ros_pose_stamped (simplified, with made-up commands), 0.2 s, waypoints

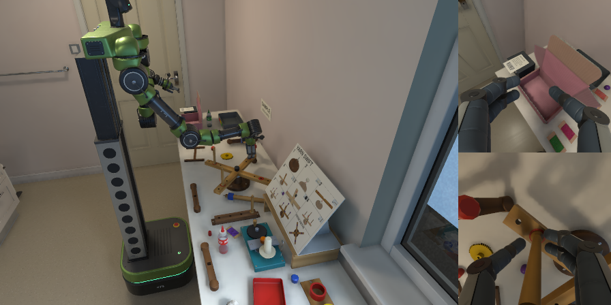R 640 -115 116, 2 8 -100, -1 -100 -8, 26, tips 0 -22 146, 12 22 146, -12 22 146. L 276 557 322, 51 57 -64, 74 -67 0, 42, tips 0 30 145, 12 -29 147, -12 -29 147. Base. Camera 206 -1499 996, 19 84 -51, 97 -23 -2
right_pose: {position: {x: 0.6402, y: -0.1151, z: 0.1162}, orientation: {x: -0.999, y: 0.003, z: -0.009, w: 0.039}}
right_gripper: {position: 0.0264}
right_thumb: {thumb_x: 0.0000, thumb_y: -0.0216, thumb_z: 0.1455}
right_index: {index_x: 0.0115, index_y: 0.0217, index_z: 0.1464}
right_middle: {middle_x: -0.0115, middle_y: 0.0219, middle_z: 0.1465}
left_pose: {position: {x: 0.2762, y: 0.5570, z: 0.3215}, orientation: {x: -0.827, y: -0.368, z: -0.387, w: 0.173}}
left_gripper: {position: 0.0420}
left_thumb: {thumb_x: 0.0000, thumb_y: 0.0298, thumb_z: 0.1454}
left_index: {index_x: 0.0115, index_y: -0.0291, index_z: 0.1468}
left_middle: {middle_x: -0.0115, middle_y: -0.0295, middle_z: 0.1467}
base: {forward: 0.0000, left: 0.0000, turn_left: 0.000}

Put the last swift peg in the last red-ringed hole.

right_pose: {position: {x: 0.6402, y: -0.1149, z: 0.1377}, orientation: {x: -0.999, y: 0.003, z: -0.008, w: 0.039}}
right_gripper: {position: 0.0256}
right_thumb: {thumb_x: 0.0000, thumb_y: -0.0221, thumb_z: 0.1450}
right_index: {index_x: 0.0115, index_y: 0.0212, index_z: 0.1464}
right_middle: {middle_x: -0.0115, middle_y: 0.0214, middle_z: 0.1463}
left_pose: {position: {x: 0.2764, y: 0.5572, z: 0.3213}, orientation: {x: -0.827, y: -0.368, z: -0.387, w: 0.173}}
left_thumb: {thumb_x: 0.0000, thumb_y: 0.0294, thumb_z: 0.1454}
left_index: {index_x: 0.0115, index_y: -0.0290, index_z: 0.1468}
left_middle: {middle_x: -0.0115, middle_y: -0.0293, middle_z: 0.1467}
